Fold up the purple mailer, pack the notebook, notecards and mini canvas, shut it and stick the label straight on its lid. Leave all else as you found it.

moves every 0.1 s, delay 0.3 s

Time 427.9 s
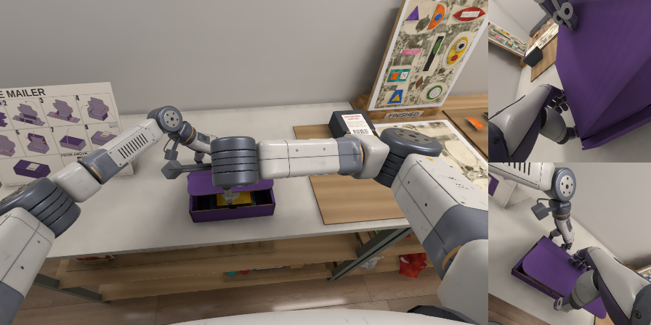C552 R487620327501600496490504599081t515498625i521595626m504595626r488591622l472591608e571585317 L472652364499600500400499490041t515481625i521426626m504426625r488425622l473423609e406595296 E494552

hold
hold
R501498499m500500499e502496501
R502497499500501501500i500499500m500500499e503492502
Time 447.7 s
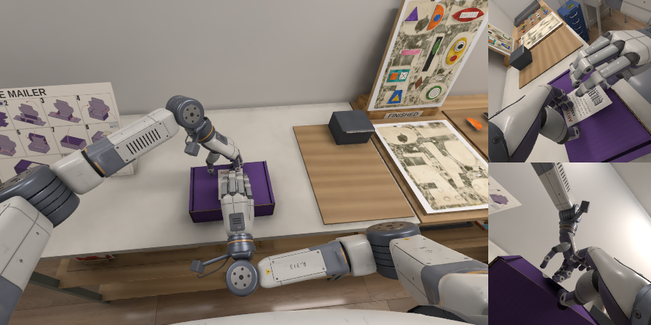C551 R488637332497546589489412546058t515517623i521589625m504589625r487590622l472592608e574621287 L481640350485598489402484490041t515481625i521426625m504425625r488425621l473423609e406590300 E494552

hold
hold
Lm500496502
hold
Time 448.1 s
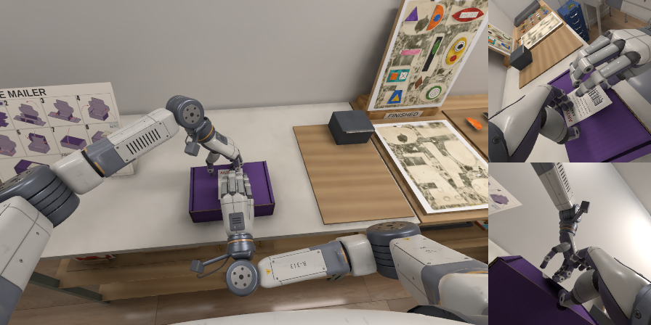C551 R488637332497547588489412546058t514516623i521589625m504589625r487590622l472592608e574621287 L481640350485598489402484490041t515481625i521426625m504425625r488425621l473423609e406590301 E494552

hold
hold
hold
hold
hold
Lm500496502
hold
Lm500497501
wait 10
Lm499498502
hold
hold
hold
Lm500497501
R501510502
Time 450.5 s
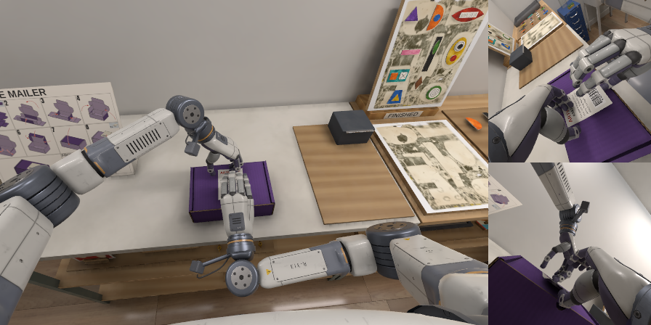C551 R488637332497547588489412547059t515515623i521589625m504589625r487590622l472592608e574621287 L481640350485598489402484490040t515481625i521426625m504426626r488425621l473423609e406590301 E494552

R501508502
R501506498
R502505491
R507502479e505502494
R515498467e514506482 Lm500497501
R529496469e530503475 L498504495
R547493486t498497501e547490481 L500504485
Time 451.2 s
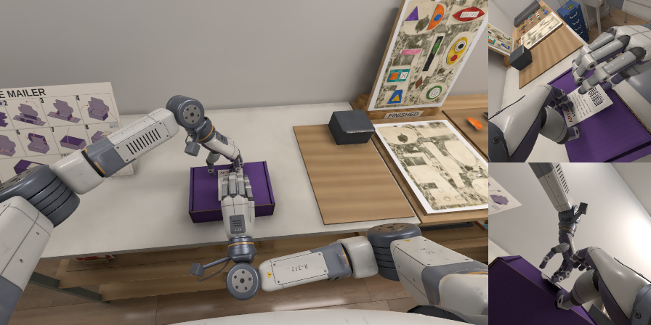C552 R489636329498547588489412546062t517513622i521589625m504589625r487590622l472592608e575621286 L482640350485598488402484490040t515481625i521426625m504426625r488425621l473423609e406590300 E494552

R558493501t497508503e557475491 L502504476
R562494506t497510504e558467493 L502504473
R561494506e556462490 L502503472
R562494505e553458487 L502503472m500497502
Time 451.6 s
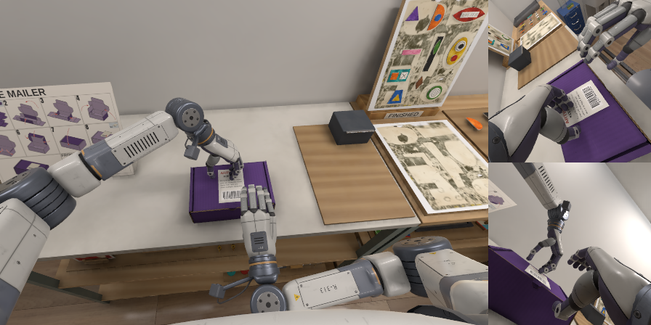C552 R500634320498547588488412546080t518494621i521589625m504589625r487590622l472592608e586621279 L482640348485598489402483490040t515481625i521426625m504425625r488425621l473423609e405591299 E494552

R548495504 L502503472i500499500
R524498502 L502503472e490502493
L502503478e492500495
hold
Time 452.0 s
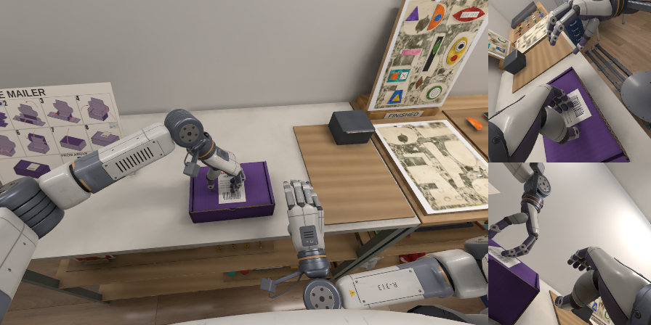C552 R529631322497547588488412546071t515504625i521589625m504589625r487590622l472592608e610605274 L483641335484598489402483489040t515481625i521426625m504425625r488425621l473423609e400593295 E494552

R499501501500500500500 L499502497
hold
R501500500 Lm500498500
L499496499t500511500i500488500m501486500r500488500l500489500
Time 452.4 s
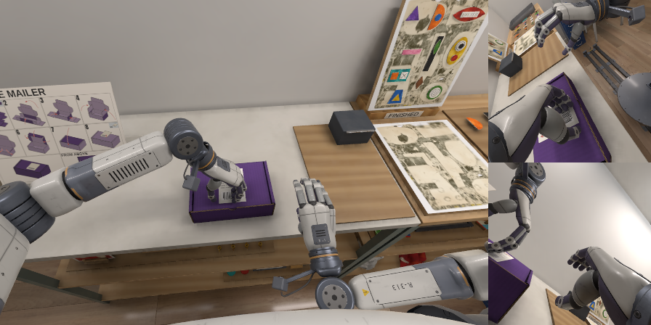C552 R532631322497547588488412546070t515504625i521589625m504589625r487590622l472592608e615601272 L484641328484598489402483490041t515481625i521425625m504425626r488425621l473423609e397593293 E494552

R500500500 L499483499t500515500i500485500m501482500r500485500l500488500
L486473497t500513500m500484499
L461471492m500496499
L440472488l500497499
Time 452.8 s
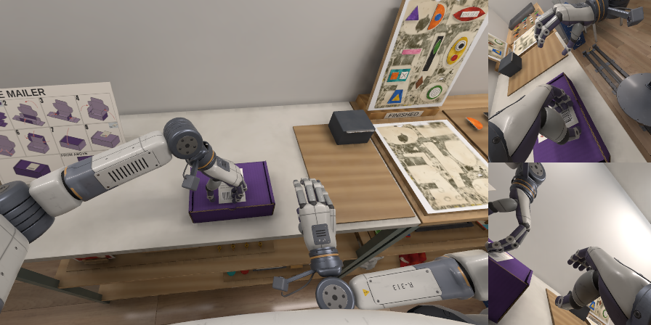C552 R532631322497547588488412546070t515504625i521589625m504589625r487590622l472592608e615600272 L483640328484598488402483490045t515483625i521423625m504422626r488423622l473420610e397592293 E494552

L433472486m500503500
L432473485
L432473485
L447478488
